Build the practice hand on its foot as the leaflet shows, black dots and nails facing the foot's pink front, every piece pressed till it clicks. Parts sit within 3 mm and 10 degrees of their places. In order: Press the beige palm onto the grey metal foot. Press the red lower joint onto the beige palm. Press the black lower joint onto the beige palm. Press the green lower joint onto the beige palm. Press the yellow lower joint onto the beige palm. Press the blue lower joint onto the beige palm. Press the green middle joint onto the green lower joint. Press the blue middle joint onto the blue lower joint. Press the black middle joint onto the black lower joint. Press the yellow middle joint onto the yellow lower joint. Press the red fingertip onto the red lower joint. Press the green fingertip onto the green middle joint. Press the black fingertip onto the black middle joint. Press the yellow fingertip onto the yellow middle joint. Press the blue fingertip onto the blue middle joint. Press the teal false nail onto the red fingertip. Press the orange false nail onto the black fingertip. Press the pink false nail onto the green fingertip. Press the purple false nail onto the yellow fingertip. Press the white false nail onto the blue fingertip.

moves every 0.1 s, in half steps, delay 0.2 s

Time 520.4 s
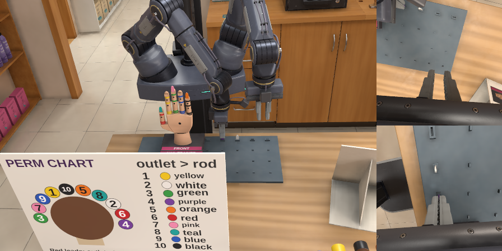C535 R511721548500600500490500401001e469601576 L543681514500600500600500501016e538585583

R458424553500440500500 L495498507500494500500
R444422548500416500500 L491502516500480500500
R437428533500406500500e400456510 L482516530500458500500
R433430524500402500500 L471536549500434500500
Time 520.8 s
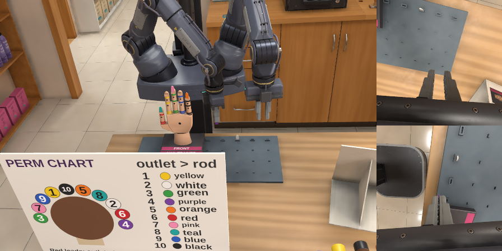C535 R503705558500600500531500405001e456588583 L542681515500600500600500508016e537584584

R430430516500398500500 L464556564500416500500
R431430512500398502500 L460566573500408498500
R432432508500398502500 L458572576500408498500e437500503
R433434503500398502500 L458576576500410500500e436508497
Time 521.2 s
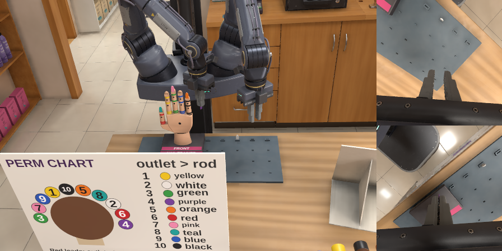C535 R489690561501600499588499452001e434581587 L535692527500600500579500561016e530582586

R433434499500398502500 L460580573500410500500
R436436495500398502500 L461578569500414500500
R439438492500396500500 L470568555500436500500
R440438488500396500500 L484554534500468500500
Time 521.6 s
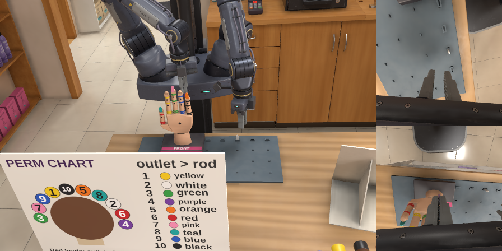C535 R475676561500600499597500525001e416578595 L526709543500600500525500597016e516585584

R445438481500396502500 L493534516
R451440471500396502500 L498514509
R467446458500402502500
R488454439500414502500e489520464
